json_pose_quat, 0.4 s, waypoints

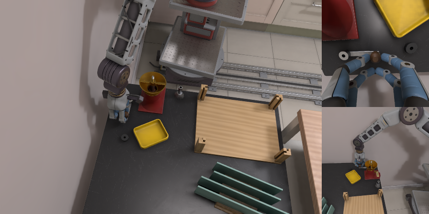R 934 -156 34, 0 1 -100, 99 15 0, 23, tips 18 -19 147, 18 20 147, -18 7 144, -18 -8 144. Base. Camera 1398 95 929, -52 -11 -85, -29 96 6
{"arm": {"position": [0.934, -0.156, 0.034], "rotation": [0.003, -0.652, -0.758, -0.003], "gripper": 0.023, "thumb": [0.018, -0.019, 0.147], "index": [0.018, 0.020, 0.147], "middle": [-0.018, 0.007, 0.144], "ring": [-0.018, -0.008, 0.144]}, "base": [0.000, 0.000, 0.000]}

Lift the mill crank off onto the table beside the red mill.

{"arm": {"position": [0.933, -0.156, 0.061], "rotation": [0.001, -0.651, -0.759, -0.001], "gripper": 0.034, "thumb": [0.018, -0.024, 0.147], "index": [0.018, 0.026, 0.147], "middle": [-0.018, 0.022, 0.146], "ring": [-0.018, -0.022, 0.146]}}
